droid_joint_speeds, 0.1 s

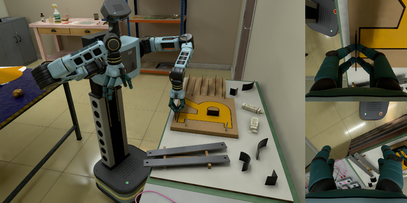R joints 129 73 -94 124 -61 110 146, 337 -271 326, 0 0 -100, 0 100 0, 112, tips 19 -66 131, 19 66 131, -19 66 131, -19 -66 131. L joints 99 27 -109 101 -84 74 97, 441 64 93, 0 0 -100, 91 41 0, 0, tips 19 6 130, 19 -7 131, -19 -7 131, -19 7 130. Torso joints 697. Base. Camera 1042 -878 794, -55 67 -50, 78 62 -3

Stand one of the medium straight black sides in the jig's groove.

[0.00, 0.00, 0.00, 0.00, 0.00, 0.00, 0.00, 0.00, 0.000, 0.000, 0.000, 0.000, 0.000, 0.000, 0.000, 0.000, 0.000, 0.000, 0.000, 0.000, -0.02, 0.02, -0.01, -0.06, -0.01, -0.01, -0.07, 1.00, 0.000, 0.000, 0.000, 0.000, 0.000, 0.000, 0.000, 0.000, 0.000, 0.000, 0.000, 0.000, 0.000, 0.000, 0.000, 0.00]
